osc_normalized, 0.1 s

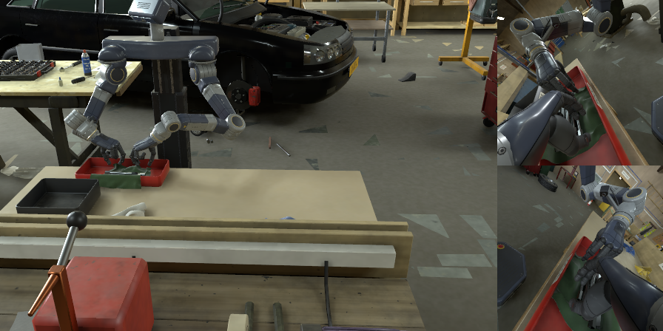R 409 -143 875, 0 11 -99, 0 99 11, 33, tips 15 22 124, 24 70 126, 6 71 126, -10 40 66, -22 39 59. L 412 -17 872, 0 -11 -99, -1 99 -11, 34, tips 15 -22 124, 25 -71 126, 5 -71 126, -10 -40 65, -21 -39 59. Base. Camera 2276 541 1744, -90 -5 -43, -5 100 -1

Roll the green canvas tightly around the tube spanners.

[-0.012, 0.002, -0.007, -0.024, 0.000, 0.000, 0.32, 0.000, 0.000, 0.000, 0.000, 0.000, 0.000, 0.000, 0.000, 0.000, 0.000, 0.000, 0.000, 0.000, 0.000, 0.000, -0.014, -0.005, -0.007, 0.020, -0.004, 0.001, 0.26, 0.000, 0.000, 0.000, 0.000, 0.000, 0.000, 0.000, 0.000, 0.000, 0.000, 0.000, 0.000, 0.000, 0.000, 0.000, 0.000, 0.000, 0.000]
